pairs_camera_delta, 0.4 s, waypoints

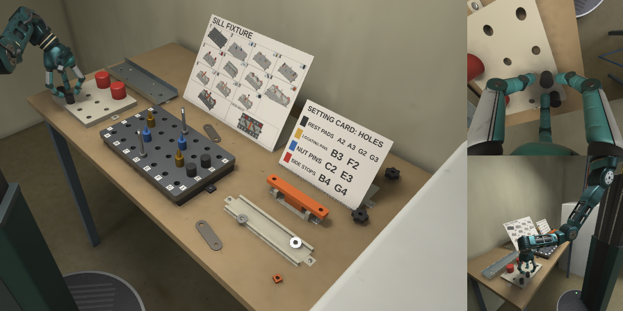R -550 -218 1320, 0 76 65, -100 -6 7, 39, tips 0 -28 152, 24 14 152, -24 14 152. Base. Camera 776, 1 -76 -66

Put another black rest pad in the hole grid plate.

position x=-4 y=+16 z=+18 rotation rx=+0.5 ry=-0.3 rz=-0.1 grip=+1 thumb thumb_x=+0 thumb_y=+0 thumb_z=+0 index index_x=+0 index_y=+0 index_z=-1 middle middle_x=-1 middle_y=+0 middle_z=-1 | base forward=+0 left=+0 turn_left=+0.0
